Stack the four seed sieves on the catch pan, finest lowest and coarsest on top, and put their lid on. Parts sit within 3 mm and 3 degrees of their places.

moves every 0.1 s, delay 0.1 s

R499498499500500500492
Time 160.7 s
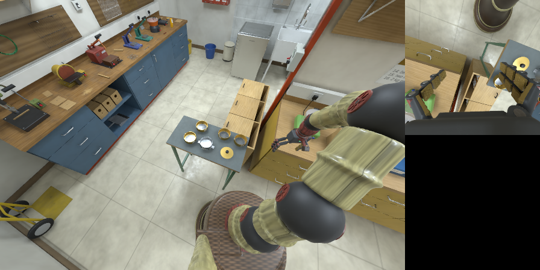C558 R629689344501600500400501504132e583545286

R494502504
R487508512
R479516521500499500500
R473521530500497500500
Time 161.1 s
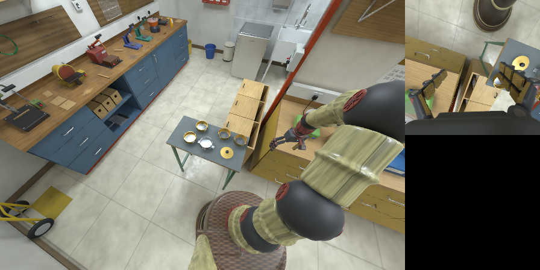C558 R624692349500600500400500503124e583547291

R469523534500495500500
R467525535501494500500
R468525533501494501500
R469526533501495501500
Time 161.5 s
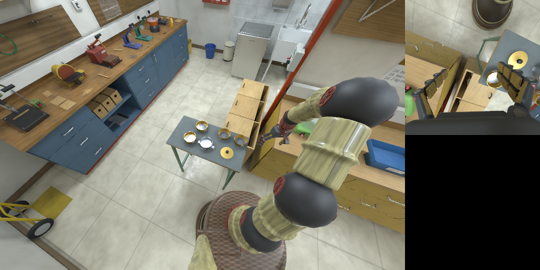C558 R614702361501600499400501497124e581552300

R469526533501495500500
R469527534501495500500
R469527534501494500500
R470527534501495500500
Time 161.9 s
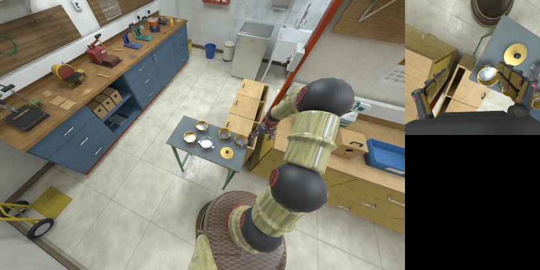C558 R600715377500600499401500489124e577564316

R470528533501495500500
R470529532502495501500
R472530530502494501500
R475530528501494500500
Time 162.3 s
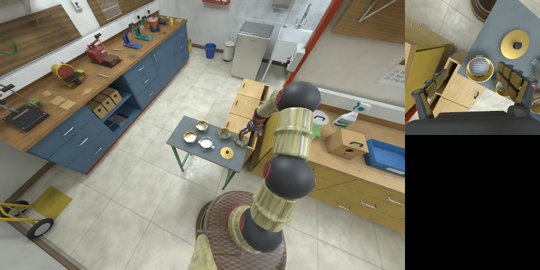C558 R589726389500600499402500483124e573572325

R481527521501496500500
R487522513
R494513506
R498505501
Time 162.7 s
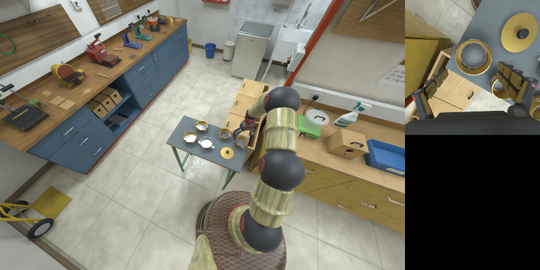C558 R582737396500600499402500478124e570583333

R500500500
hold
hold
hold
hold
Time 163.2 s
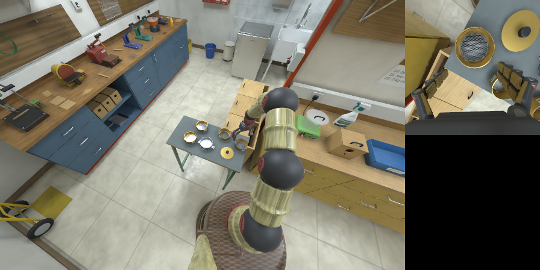C558 R582738397500600500402500478124e569585334

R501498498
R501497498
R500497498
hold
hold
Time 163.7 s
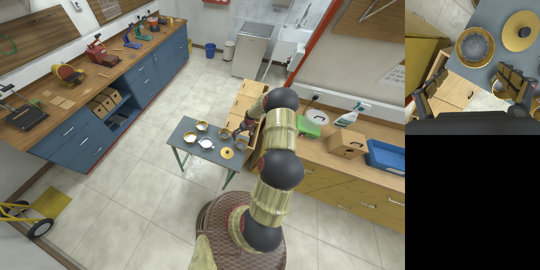C558 R582737397500600500402500478124e569585334

R498498500
R487498505
R473497510500501500500
R458498516500507500500
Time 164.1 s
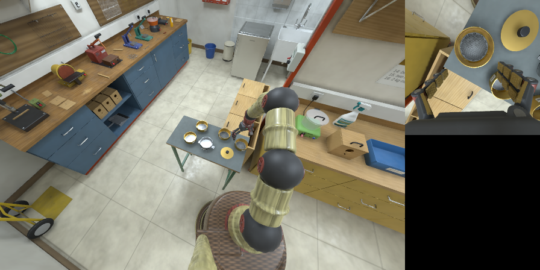C558 R579737399500600500402500478124e566585335

R449498520500514500500
R446500522500518500500
R450502521500517500500
R462505515500511500500
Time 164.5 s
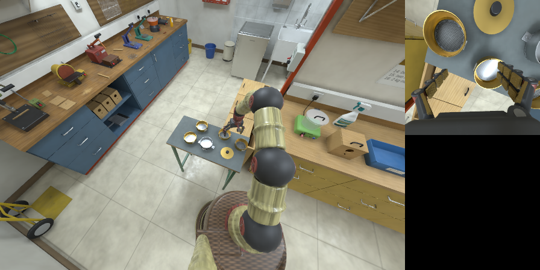C558 R562737406500600500400500494124e557587338

R476506509
R489504504
R496502501
hold
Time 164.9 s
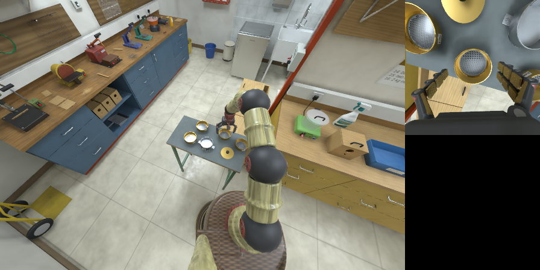C558 R550740411501600500400501504124e550592340

hold
hold
R501506499
R502514499
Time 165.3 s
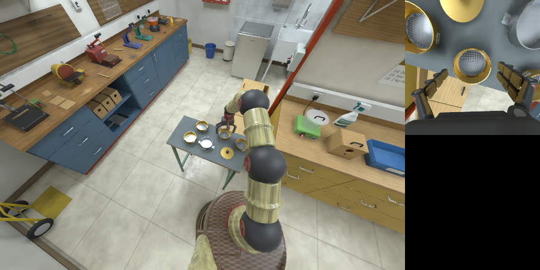C558 R550741411501600500400501504124e550593341

R502519499
R502518500501500501472
R501513499
R501507498
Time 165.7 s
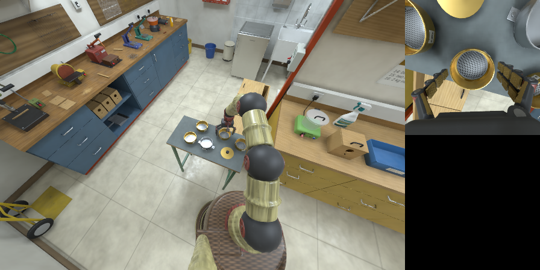C558 R550748411500600500400500504124e550598343

hold
hold
hold
hold
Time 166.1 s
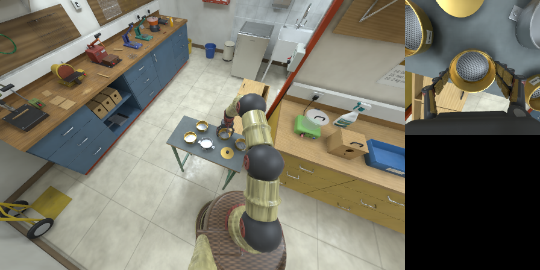C558 R550749411500600500400500504106e551599343

hold
hold
R501496499
R500493499
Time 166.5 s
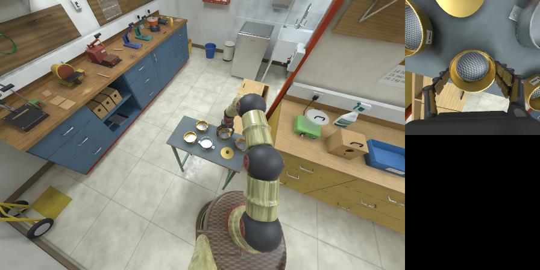C558 R550749411500600500400500504106e551599343

R498483498
R493475495
R482468490
R470468484
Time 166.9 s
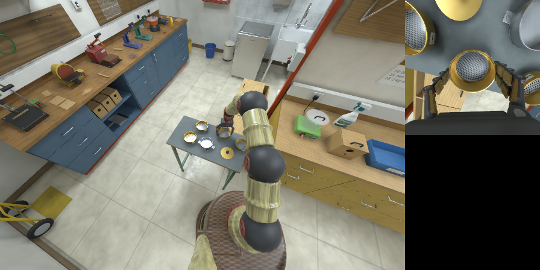C558 R546741409500600501400500504106e548592340

R461472481
R457479479499500500500
R456486478
R456490478
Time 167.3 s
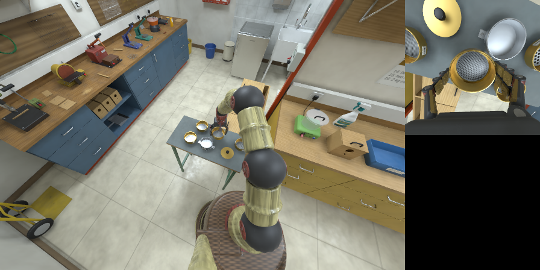C558 R532733403500600501400500504106e541584336

R457495478
R460498480
R469501484
R479502489
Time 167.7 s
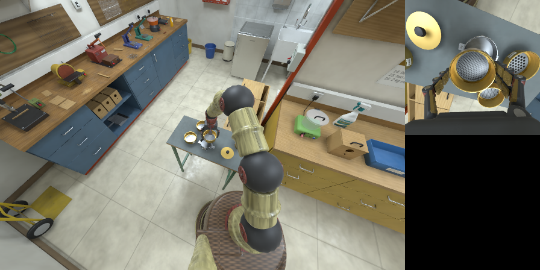C558 R514732394500600500400500504106e530580331

R491502494
R498500497
R502498499500500500500
hold
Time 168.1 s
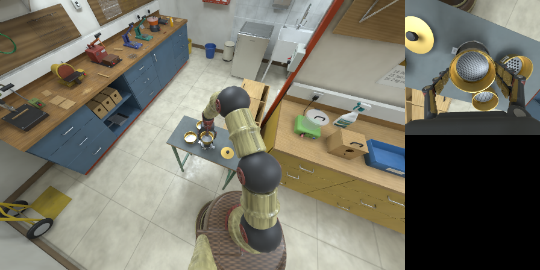C558 R511734393500600500400500504106e528581330

hold
hold
hold
R501498499
hold
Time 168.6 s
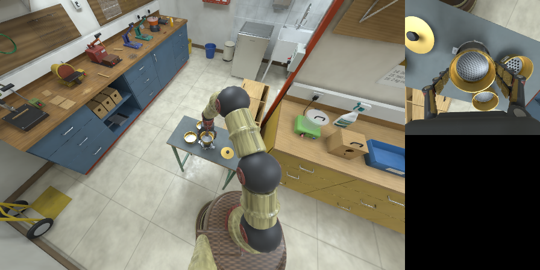C558 R511734393500600500400500504106e528581330

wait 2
R500499497
R500501495
R500502494
R501502494
R501502495
